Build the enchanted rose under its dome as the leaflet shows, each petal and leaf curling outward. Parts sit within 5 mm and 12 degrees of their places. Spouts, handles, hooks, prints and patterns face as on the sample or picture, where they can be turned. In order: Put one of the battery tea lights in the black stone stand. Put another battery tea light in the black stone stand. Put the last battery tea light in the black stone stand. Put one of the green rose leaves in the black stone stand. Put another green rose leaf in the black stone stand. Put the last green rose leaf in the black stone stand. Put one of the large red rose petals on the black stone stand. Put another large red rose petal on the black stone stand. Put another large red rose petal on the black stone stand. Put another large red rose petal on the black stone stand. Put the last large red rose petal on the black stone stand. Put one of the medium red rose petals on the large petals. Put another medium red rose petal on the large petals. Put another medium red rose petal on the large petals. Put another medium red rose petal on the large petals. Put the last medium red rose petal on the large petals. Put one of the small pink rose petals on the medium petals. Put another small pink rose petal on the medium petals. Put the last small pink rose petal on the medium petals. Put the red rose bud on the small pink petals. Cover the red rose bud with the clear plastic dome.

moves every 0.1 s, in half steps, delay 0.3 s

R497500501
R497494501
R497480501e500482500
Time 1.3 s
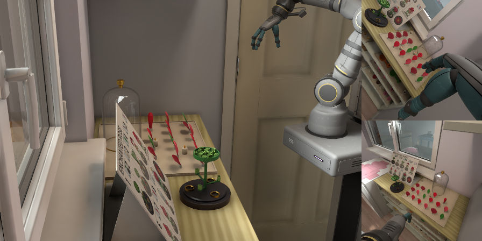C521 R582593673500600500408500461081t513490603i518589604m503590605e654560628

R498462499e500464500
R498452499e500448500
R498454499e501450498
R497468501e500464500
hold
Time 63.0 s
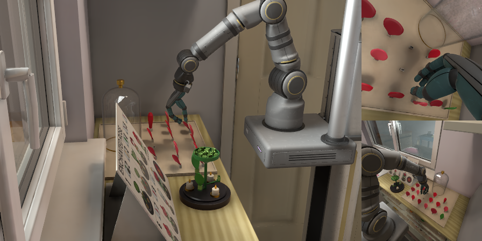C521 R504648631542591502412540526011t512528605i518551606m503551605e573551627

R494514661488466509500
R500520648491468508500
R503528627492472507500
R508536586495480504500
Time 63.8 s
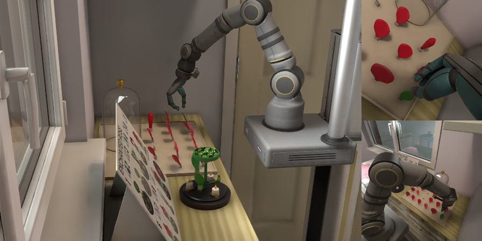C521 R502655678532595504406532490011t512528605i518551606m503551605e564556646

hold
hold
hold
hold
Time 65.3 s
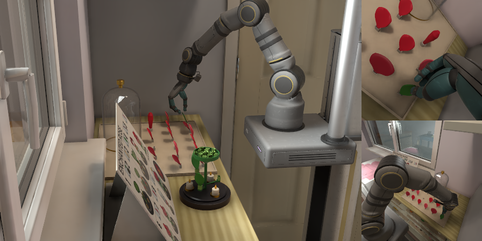C521 R504659680532595504406532488011t512528605i518551606m503551605e563558648

hold
R504512500
hold
Rt500504500i500496500m500497500
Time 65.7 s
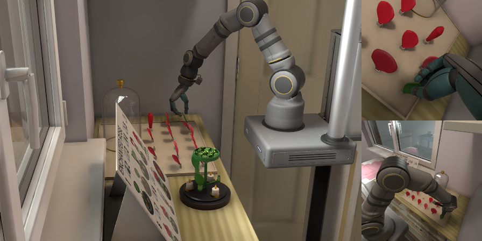C521 R505662680532595504406532488011t512528605i518551606m503551605e562559649

Rt500506500i500494500m500495500
Rt500506500i500494500m500495500
Rt500506500i500493500m500494500
R497498501t500503499i500496499m500498499
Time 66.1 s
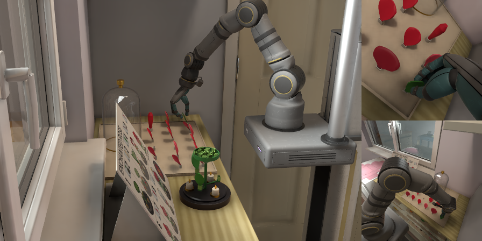C521 R506664680532595504406532488009t512529605i518550606m503551605e562559650

R497492501t501506497i499496498
R497484501t502511495i499494497m500498498
R497472501t502514495i499493497m500497498
R498462499t502512495
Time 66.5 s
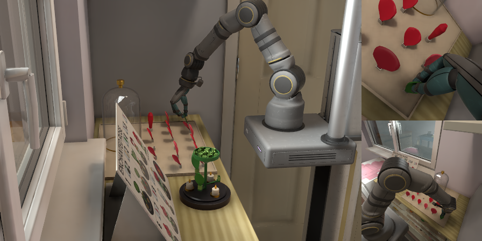C521 R506664680532595504406532488000t512533605i518545606m503545606e562559650

R497462501
R497466501t501511496i500492497
R497478501
R498488499
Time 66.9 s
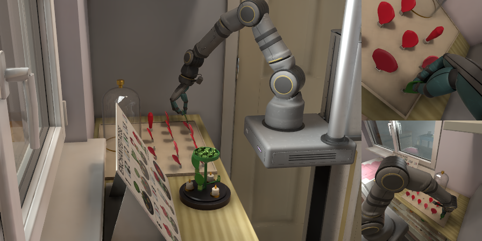C521 R505660680532595504406532488000t512535604i517545605m503546605e563558648

hold
hold
hold
R504500486500490500500
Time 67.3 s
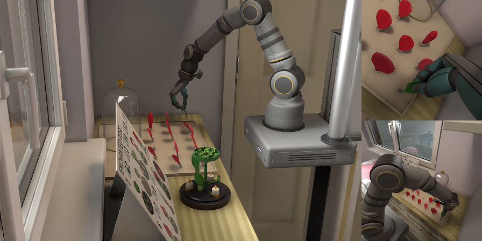C521 R505656681532595504406532488000t512535604i518544605m503546605e565556647

R508498470500480500500
R515494442500462500500
R522492418500446500500
R529490394500432500500
R534490381501424498500
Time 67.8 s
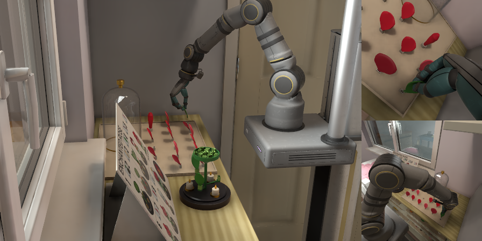C521 R506656679532595505407532484000t512535604i519544605m503546605e565556647

R539490374501418498500
R540490373501416498500
R540490373500416500500
R540488373500416500500
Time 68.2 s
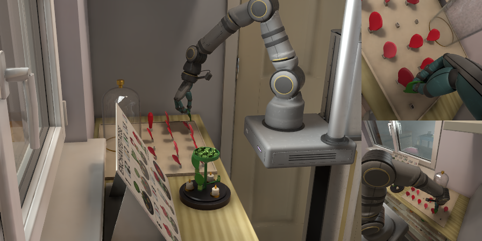C521 R510654664528595516417532454000t512535604i519544605m503546605e571553643

R540488373500416500500
R541488374501416498500
R540490375501416498500
R540490375501416498500
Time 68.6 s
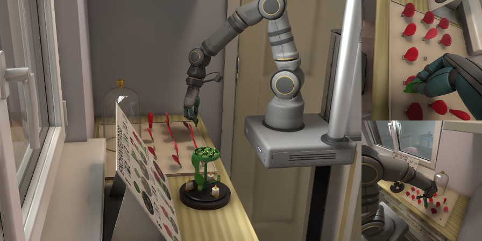C521 R516653644517594528447533422000t512535604i519544605m503546605e577550637

R540490375500416500500
R540490375500416500500
R540490375500416500500
R540488375500418500500
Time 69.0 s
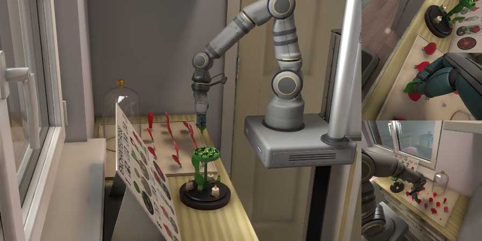C521 R522651623503594534489534407000t512535604i519544605m503546605e581549632

R539488377498418499500
R539488377498416499500
R539490377500416500500
R538490379499416502500
